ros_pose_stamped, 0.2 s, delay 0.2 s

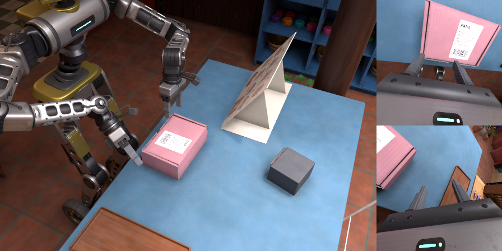R 487 -237 157, 72 -7 -69, 56 -53 63, 60. L 453 34 148, 7 -10 -99, 2 -99 11, 70. Base. Camera 979 -786 1023, -35 62 -70, 86 50 1
right_pose: {position: {x: 0.4872, y: -0.2374, z: 0.1571}, orientation: {x: 0.812, y: 0.434, z: 0.326, w: 0.216}}
right_gripper: {position: 0.0601}
left_pose: {position: {x: 0.4526, y: 0.0336, z: 0.1481}, orientation: {x: 0.998, y: 0.014, z: 0.036, w: 0.052}}
left_gripper: {position: 0.0704}
base: {forward: 0.0000, left: 0.0000, turn_left: 0.000}

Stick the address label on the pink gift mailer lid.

right_pose: {position: {x: 0.4871, y: -0.2374, z: 0.1572}, orientation: {x: 0.812, y: 0.433, z: 0.326, w: 0.216}}
left_pose: {position: {x: 0.4367, y: 0.1444, z: 0.1710}, orientation: {x: 0.995, y: 0.015, z: 0.084, w: 0.051}}
base: {forward: 0.0001, left: 0.0001, turn_left: 0.000}
